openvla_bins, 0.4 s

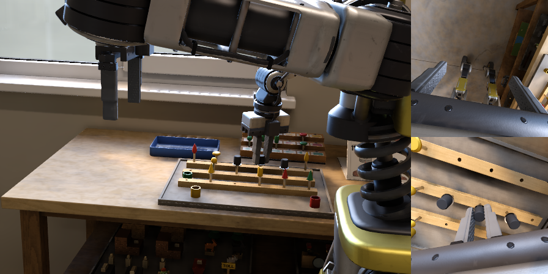R 141 54 1361, -8 93 36, 92 -7 39, 18. L -128 -53 832, -4 96 28, 16 -27 95, 110. Base. Camera 502, 4 -96 -28

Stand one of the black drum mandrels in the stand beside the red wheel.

135 89 134 128 135 130 22 128 128 128 128 128 128 255 128 128 128
